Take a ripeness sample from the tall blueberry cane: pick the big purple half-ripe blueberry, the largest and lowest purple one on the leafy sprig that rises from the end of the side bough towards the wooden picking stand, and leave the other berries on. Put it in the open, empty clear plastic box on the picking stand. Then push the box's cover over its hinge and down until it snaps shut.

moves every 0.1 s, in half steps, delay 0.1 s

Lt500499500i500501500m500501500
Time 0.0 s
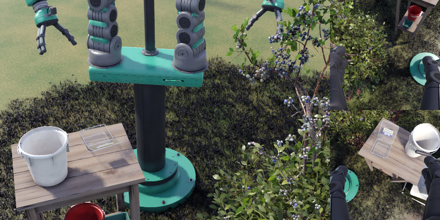C535 R396697637540577450435486425126t500425646i512574647m488574647e380627732 L601696672464576446426512566126t500575645i512426647m488426647e582630752

L496500493498496501500t500494500i500506500m500506500
L486496483494490501500t500488500i500512500m500512500
L477492472491484501500t500489500i500511500m500511500
L470486464489480502500t500491500i500511500m500511500
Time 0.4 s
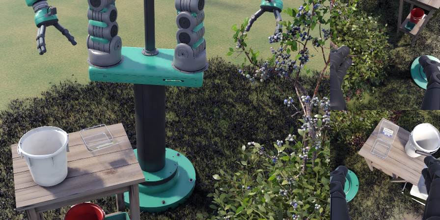C535 R396697637540577450435486425126t500425646i512574647m488574647e380627731 L599696669466574442423513562114t500566646i512435647m488435647e580631753

L466484457485476502500t500493500i500511500m500511500
L462486455485474502500t500494500i500511500m500511500
L462484455484474500500t500494500i500511500m500511500
L461484456483474498500t500494500i500511500m500511500
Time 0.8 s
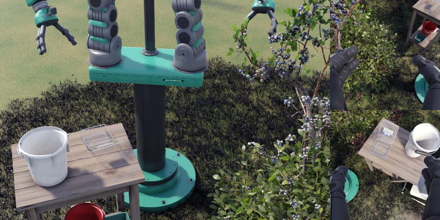C535 R396697637540577450435486425126t500425646i512574647m488574647e380627731 L592693659477567430413517546092t500557646i512448647m488448647e571631756

L462484455485472497500t500493500i500511500m500511500
L461484453485472497500t500492500i500511500m500511500
L461484453484474496500t500491500i500512500m500512500
L462486455485474495500t500491500i500512500m500512500
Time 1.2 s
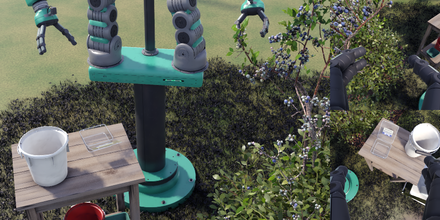C535 R396697637540577450435486425126t500425646i512574647m488574647e380627732 L584690649493559420406523525070t500548646i512461647m488461647e558631757

L461486456485474495500t500491500i500512500m500512500
L461486453485474495500t500491500i500513500m500513500
L464488458487476494500t500489500i500513500m500513500
L472490468490480494500t500488500i500511500m500511500
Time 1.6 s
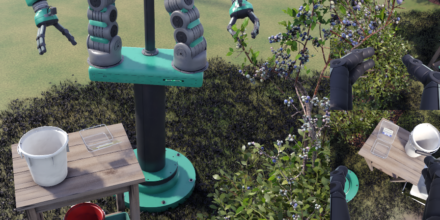C535 R396697637540577450435486425126t500425646i512574647m488574647e380627732 L576686638512551415404529504044t500537646i512476647m488476647e546631754

L477490472492482493500t500487499i500506499m500506499
L477492472492484493500t500487499i500504499m500504499
L479492475493486495500t500495499
L482492476494486494500t500494498i500507498m500507498
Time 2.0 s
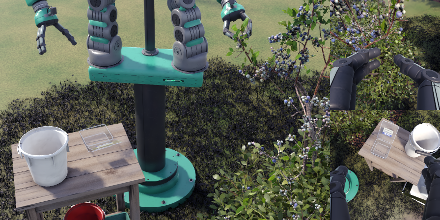C535 R396697637540577450435486425126t500425646i512574647m488574647e380627732 L572684632525545414406533490021t500522645i512485646m488485646e536629748

L482492476496486493500t500497500i500501500m500501500
L484492479495488496500t500497501i500499501m500499501
L486494483496490498500t500497501
L488496486496492498500t500497499i500502499m500502499
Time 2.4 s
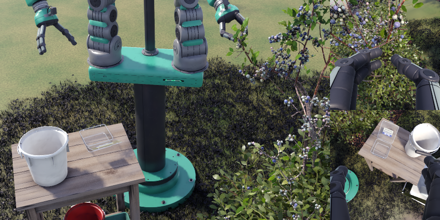C535 R396697637540577450435486425126t500425646i512574647m488574647e380627732 L568683628534541415409535480015t500518645i512486646m488486646e524628740

L486488483493496495500t500498500i500499500m500499500e482504489
L487484482493496495500i500499500m500499500e510500497
L495500491498492497500e524496498
L496512498502490499500e527496494
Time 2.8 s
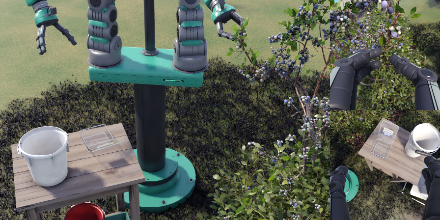C535 R396697637540577450435486425126t500425646i512574647m488574647e380627732 L566680624539536415411537475013t500516645i512486646m488486646e520628738

L493510495501490497500e518498492
L488500486498490497500
L481494474494486494500
L477492467493482492500
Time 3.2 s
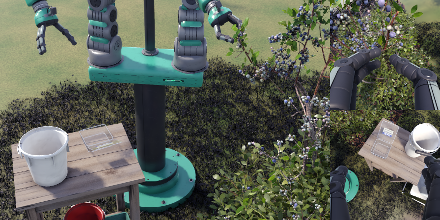C535 R396697637540577450435486425126t500425646i512574647m488574647e380627732 L564681622546535418413538468014t500516645i512485646m488485646e523628736

L476490470495482491500
L480492477495484491500
L488494486
L494496494
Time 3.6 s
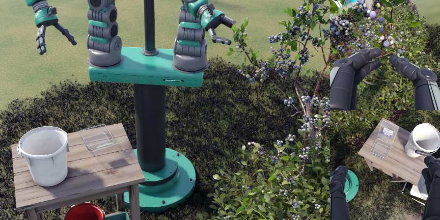C535 R396697637540577450435486425126t500425646i512574647m488574647e380627732 L560680617557530423420542457014t500516645i512485646m488485646e523627726

hold
hold
L508504491496498498500
L516508479493498495500
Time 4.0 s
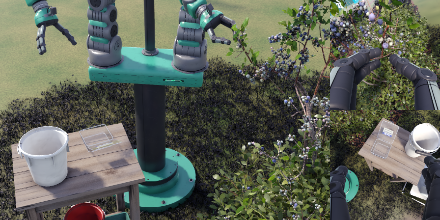C535 R396697637540577450435486425126t500425646i512574647m488574647e380627732 L560679616557529423420542457014t500516645i512485646m488485646e522627725

L517512477492498493500
L514512480494498494500e470516469
L512510484495500496500
L509506488496500498500
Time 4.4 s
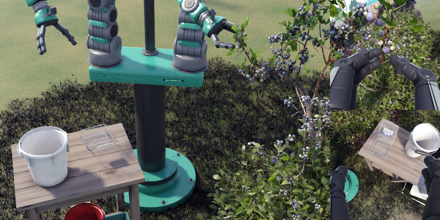C535 R396697637540577450435486425126t500425646i512574647m488574647e380627732 L563682611559522423423543453014t500516645i512485646m488485646e516630718

hold
hold
hold
L505502497
L508502493
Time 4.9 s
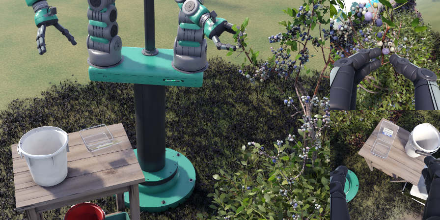C535 R396697637540577450435486425126t500425646i512574647m488574647e380627732 L564682610560521422423543453014t500516645i512485646m488485646e515631716

L508502493
L508502493
L506502494
L504502495
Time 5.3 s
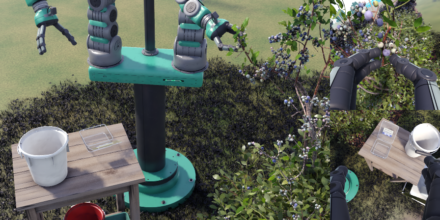C535 R396697637540577450435486425126t500425646i512574647m488574647e380627732 L566682609560521422423543453014t500516645i512485646m488485646e515631714

L501500497
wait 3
Lt500498500i500501500
hold
hold
Lt500498500i500501500
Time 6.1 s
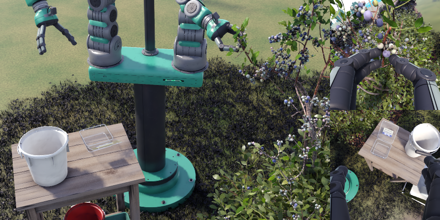C535 R396697637540577450435486425126t500425646i512574647m488574647e380627732 L566683608560521422423543453011t500514645i512486646m488485646e515631713

Li500501500
Lt500498500i500501500
Lt500498500i500501500
Li500501500
Lt500498500i500501500
Li500501500
Lt500498500i500501500
Lt500497499i500502500
hold
L499502498t500496499
hold
L497502499t500496499
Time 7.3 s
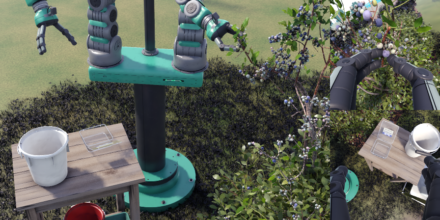C535 R396697637540577450435486425126t500425646i512574647m488574647e380627732 L566683608560521422423543453008t500512646i512488647m488485646e515631713

L498502501t500495498
hold
L500502500t500495498
hold
hold
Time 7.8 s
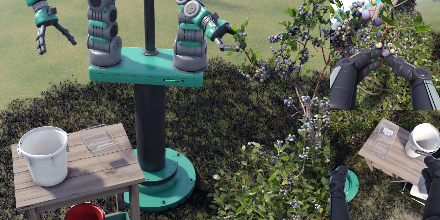C535 R396697637540577450435486425126t500425646i512574647m488574647e380627732 L565683608560521422423543453006t500509645i512487647m488485646e515631713

Lt500499500i500502499
Lt500501500i500501500
L502498499i500499500
L503498498t500502500m500498500
L503498498t500502500i500498500m500497500
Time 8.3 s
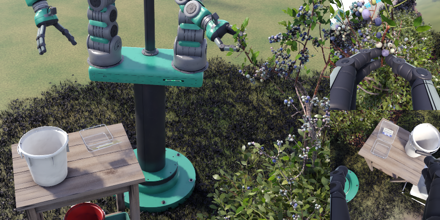C535 R396697637540577450435486425126t500425646i512574647m488574647e380627732 L566683608560521422423543453006t500509645i512486647m488485646e515631713

L503498498t500503500i500497500m500497500
Li500498500m500499500
Lm500502500
Lm500503500
hold
Lt500502500i500502500
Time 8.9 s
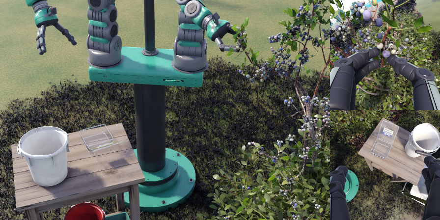C535 R396697637540577450435486425126t500425646i512574647m488574647e380627732 L566683608560521422423543453011t500513645i512484647m488485646e516631713

Lt500498500i500503500
hold
Li500503499
Li500503499
Lt500498500i500503499
hold
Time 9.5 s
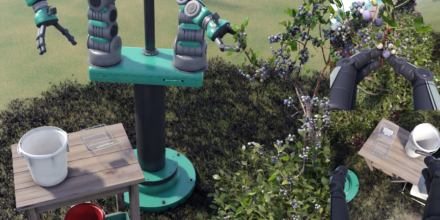C535 R396697637540577450435486425126t500425646i512574647m488574647e380627732 L566683608560521422423543453009t500512646i512487647m488486646e516631713

Li500503500
Lt500497500
hold
Lt500496499i500504498
Lt500495498
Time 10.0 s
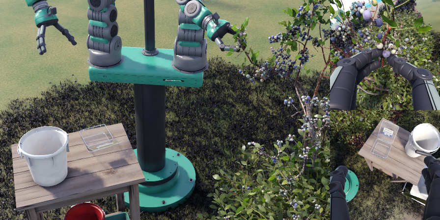C535 R396697637540577450435486425126t500425646i512574647m488574647e380627732 L566683608560521422423543453008t500512646i512488647m488486646e516631713

Lt500494498
hold
L499500498
L498500497
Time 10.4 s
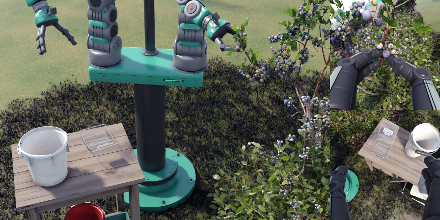C535 R396697637540577450435486425126t500425646i512574647m488574647e380627732 L566683608559521422423543453007t500511646i512488647m488486646e516631713

L497502499
hold
hold
L498502501
L498504501
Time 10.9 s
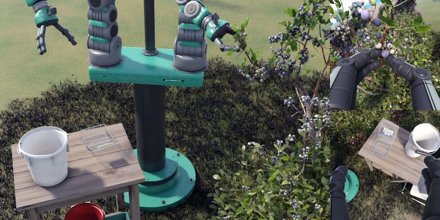C535 R396697637540577450435486425126t500425646i512574647m488574647e380627732 L566683607560521422423543453006t500509646i512487647m488486646e515631712

hold
hold
Li500504499
hold
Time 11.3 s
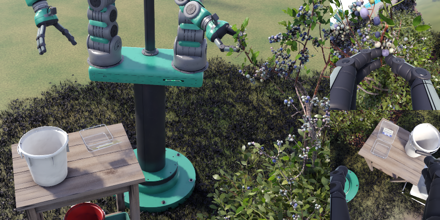C535 R396697637540577450435486425126t500425646i512574647m488574647e380627732 L565684608560521422423543453005t500508646i512487647m488486646e515632712

hold
L499500503
L499502503
hold
